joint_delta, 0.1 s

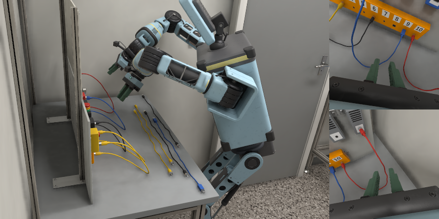R joints 143 26 -120 102 -113 66 -103, 623 -150 229, 69 -13 -72, 3 -98 21, 24. L joints 133 1 -114 94 -104 89 -51, 533 23 157, 53 37 -76, 59 -81 1, 24. Torso joints 441. Base. Camera 253 1518 848, 4 -90 -44, -99 -7 7

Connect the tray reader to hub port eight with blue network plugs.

R489479489548492590669500 L505551482598515523594500 T503 B500500500
